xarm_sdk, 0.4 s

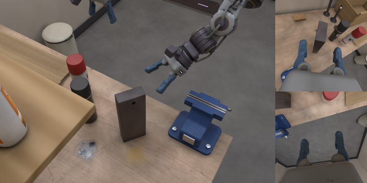R 395 -156 356, 0 0 -100, 0 -100 0, 72. L 489 102 281, 67 -48 -57, -58 -81 0, 72. Camera 953 359 892, -51 -35 -78, -54 84 -3
right.set_servo_cartesian([394.6, -155.8, 355.9, -179.9, 0.0, 0.0])
right.set_gripper_position(850)
left.set_servo_cartesian([488.6, 102.3, 280.5, 180.0, -55.3, -35.7])
left.set_gripper_position(850)

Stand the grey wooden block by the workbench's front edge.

right.set_servo_cartesian([394.7, -155.8, 355.9, -179.9, 0.0, 0.0])
left.set_servo_cartesian([530.6, 72.4, 245.1, 179.9, -55.2, -36.9])
left.set_gripper_position(720)
